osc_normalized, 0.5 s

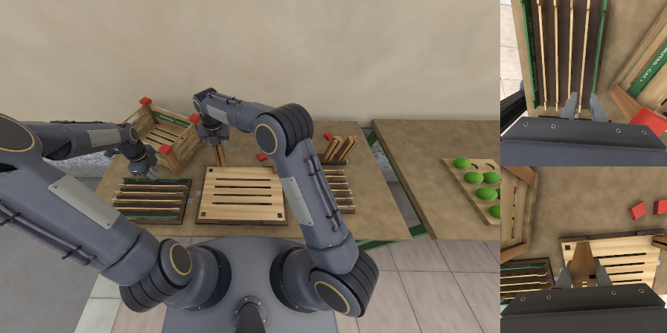R 514 141 179, -1 0 -100, -1 -100 0, 36. L 415 399 131, 0 0 -100, 100 -1 0, 24. Base. Camera 44 3 746, 56 1 -83, 1 -100 0

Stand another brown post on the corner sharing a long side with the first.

[-0.052, 0.316, -0.102, 0.000, 0.000, 0.000, 0.57, 0.000, 0.000, 0.000, 0.000, 0.000, 0.000, 0.56, 0.000, 0.000, 0.000]
